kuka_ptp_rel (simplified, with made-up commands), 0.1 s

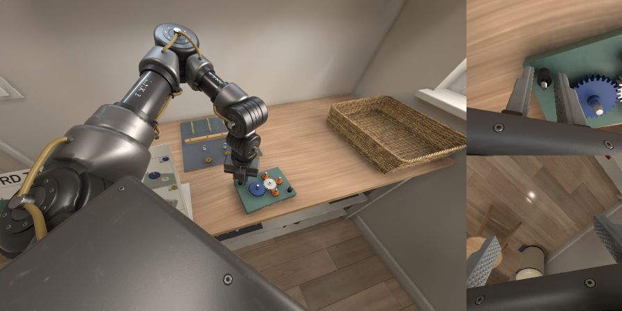R joints 141 49 -123 129 -77 29 -123, 402 -339 1071, -1 0 -100, 96 29 0, 110. L joints 105 27 -115 132 -68 -2 35, 392 192 886, 0 0 -100, 39 -92 0, 25. Torso joints 698. Base. Head 33 49. Camera 115 43 1391, 55 36 -75, 55 -83 0

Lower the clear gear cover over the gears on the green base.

L: PTP_REL {A1 1.18, A2 0.14, A3 0.63, A4 0.47, A5 -0.27, A6 1.37, A7 0.44}
